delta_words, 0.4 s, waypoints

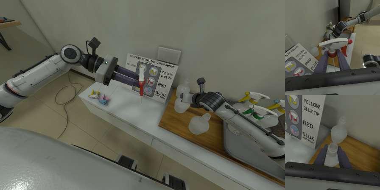R 276 466 402, 7 71 70, 99 1 -10, 37. L -8 270 318, 90 43 -4, -4 -1 -100, 32. Base. Camera 995, 0 74 67, 100 0 0

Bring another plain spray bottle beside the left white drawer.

R left 19 up 28 near 9 ccw 1 close 6 L right 0 close 10 B500500500
